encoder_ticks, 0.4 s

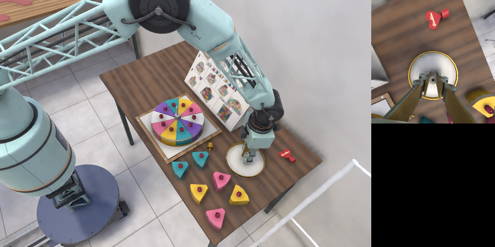R joints 35 61 82 0 37 -3, 774 -520 38, 0 0 -100, -54 -84 0, 22. Torso joints 201. Base. Camera 265 -797 971, 33 49 -80, 83 -56 0
2446,2742,2983,2050,2470,2018,22,201,0,0,2048

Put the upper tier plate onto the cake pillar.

2437,2693,3028,2050,2472,2027,0,201,0,0,2048
